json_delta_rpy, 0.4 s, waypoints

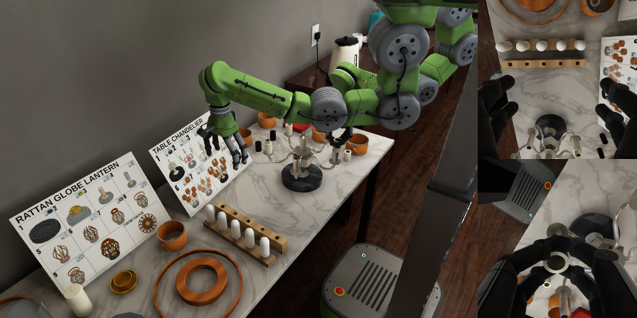R 261 65 234, 2 -2 -100, 81 58 1, 0, tips 20 -2 145, 18 4 145, -18 5 146, -18 -6 146. L 442 450 327, 0 0 -100, 100 -5 0, 100, tips 18 58 147, 18 -58 147, -18 -58 147, -18 58 147. Base. Camera -178 1033 923, 56 -58 -58, -75 -65 -8

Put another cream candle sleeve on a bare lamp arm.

{"right": {"position": {"x": 0.2, "y": -0.4, "z": -29.4}, "thumb": {"thumb_x": -1.6, "thumb_y": 6.5, "thumb_z": -4.0}, "index": {"index_x": 0.0, "index_y": -12.8, "index_z": -6.4}, "middle": {"middle_x": 0.0, "middle_y": -14.5, "middle_z": -7.1}, "ring": {"ring_x": 0.0, "ring_y": 16.2, "ring_z": -8.1}}, "left": {"position": {"x": -0.1, "y": -0.1, "z": 0.1}, "rotation": {"roll": -0.1, "pitch": 0.0, "yaw": 0.0}, "thumb": {"thumb_x": 0.0, "thumb_y": 0.2, "thumb_z": 0.0}, "index": {"index_x": 0.0, "index_y": 0.4, "index_z": -0.2}, "middle": {"middle_x": 0.0, "middle_y": 0.2, "middle_z": -0.2}, "ring": {"ring_x": 0.0, "ring_y": -0.3, "ring_z": -0.2}}}
